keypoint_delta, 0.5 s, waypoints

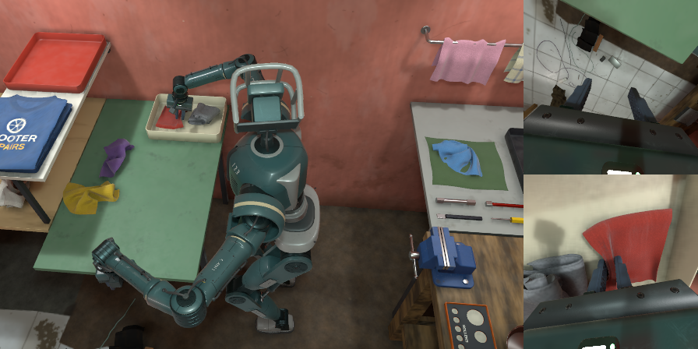R -394 1451 1470, -17 98 9, -98 -17 4, 16. L -453 1332 596, 0 100 0, 100 0 9, 66. Base. Camera 2274, -1 79 61, 100 1 0

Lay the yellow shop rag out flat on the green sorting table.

R507499499513502499488497500 L500500500 B500500500
